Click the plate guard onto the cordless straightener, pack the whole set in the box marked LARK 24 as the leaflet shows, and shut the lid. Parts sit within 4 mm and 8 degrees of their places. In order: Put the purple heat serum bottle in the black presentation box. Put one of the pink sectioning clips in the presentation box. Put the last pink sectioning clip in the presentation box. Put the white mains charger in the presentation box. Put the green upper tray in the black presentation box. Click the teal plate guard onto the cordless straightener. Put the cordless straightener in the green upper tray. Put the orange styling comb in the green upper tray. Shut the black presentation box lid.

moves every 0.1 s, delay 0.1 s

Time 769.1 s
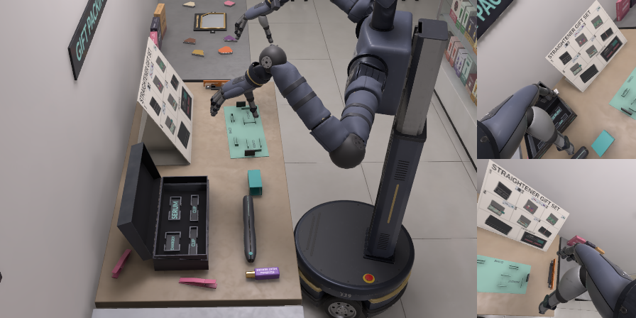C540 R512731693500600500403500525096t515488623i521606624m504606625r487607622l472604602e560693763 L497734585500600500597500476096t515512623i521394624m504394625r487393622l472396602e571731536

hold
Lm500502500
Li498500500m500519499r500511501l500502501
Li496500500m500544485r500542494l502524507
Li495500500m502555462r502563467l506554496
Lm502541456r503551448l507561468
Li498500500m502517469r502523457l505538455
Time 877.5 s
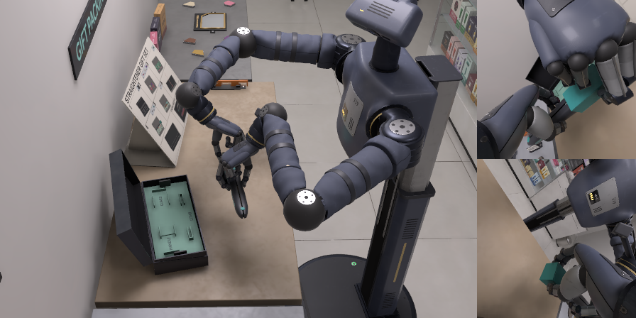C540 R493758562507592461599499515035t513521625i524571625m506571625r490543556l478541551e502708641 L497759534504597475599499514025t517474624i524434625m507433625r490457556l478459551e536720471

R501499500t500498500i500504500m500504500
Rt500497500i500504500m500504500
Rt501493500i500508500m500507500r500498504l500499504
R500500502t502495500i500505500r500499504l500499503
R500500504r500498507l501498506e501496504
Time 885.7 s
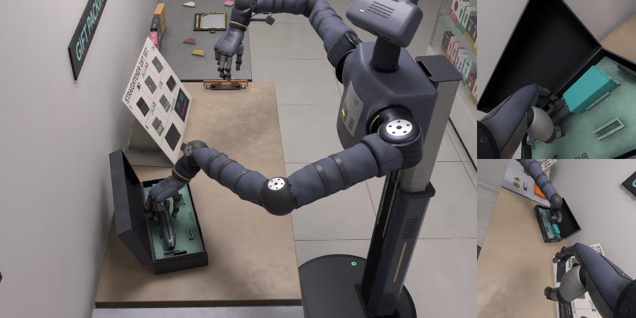C540 R494737646500600500447500415052t515513625i524580625m507581626r490540566l479540559e564709715 L445793537503597477597503524038t515480624i524427626m506427626r490459562l478461556e524734496

Lr500500502
R500500501500499500500t500504500i500496500m500495500 L501498500r500500502l500500502
R499502504501494500500t500512500i500488500m500488500 L501490499l500500502
R499504509501487499500t500512500i500488500m500488500 L503480498
R499506513502480499500t500511500i500488500m500488500 L514474491502501500500e506485477
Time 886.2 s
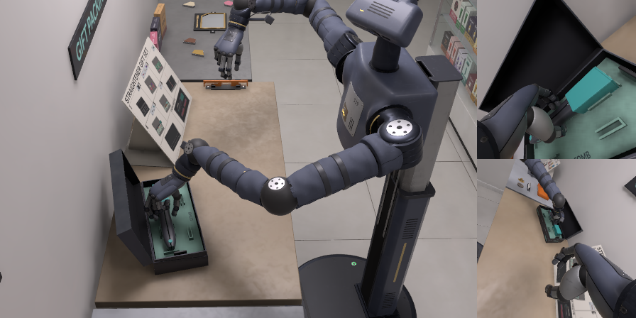C540 R493737647500600501453501412037t515520625i524572625m507573626r490540566l479540559e563709715 L445790537502597477597503524038t515479624i523427626m506427626r490459566l479461558e524734496

R499508517502475499500t500504500i500495500m500494500 L527471483503503500500l500500501
R499508518503472499500t500504500i500496500m500496500 L539471473505504500500
R499509518503471499500t500502499i500499500m500498499 L547474468506504500500
R499509519503470500500t501509498i499496499m500495498r500500499l500500499e486490494 L551475466506505500500
R499509520503470501500t500502500i500499500m500499500r500501500l500499500 L552475466506505499500
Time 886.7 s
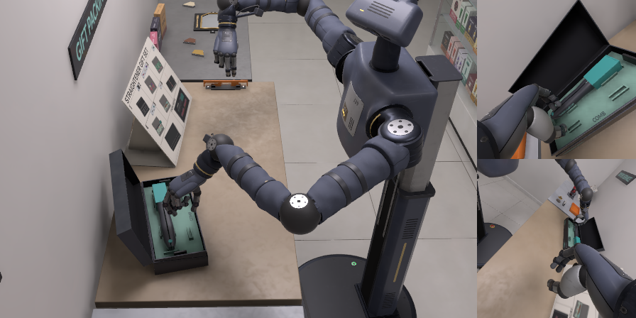C540 R493742657501600506501506400020t515529624i524564625m507563625r490540566l479540559e558707713 L464775525500599485598503518038t515479624i523427626m506427626r490459566l478461560e534727474

R498508521503471501500t500506499i500497500m500498500r500501499l500500499 L551474467506505499500e551485451
R499510521504470500500t499498501i500501501m500502501r500500501l500500501 L551475467506505499500
R499512521504470501500 L548477469506505499500
R498514521503470502500 L544479472506505499500
R498517523502470502500 L535483477505504499500
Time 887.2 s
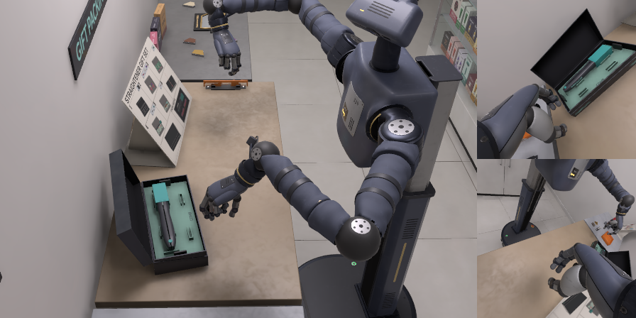C540 R492748668494599510554511416016t515531624i523563626m507563625r490540566l479539559e551703710 L490762508498600496600502509038t515479624i523427626m506427626r490459566l478461560e562721450

R498520524502470501500 L525487484503503499500
R498523525502471501500 L513493492
R497525526501470501500
R497528527501470502500
R497529526501470502500
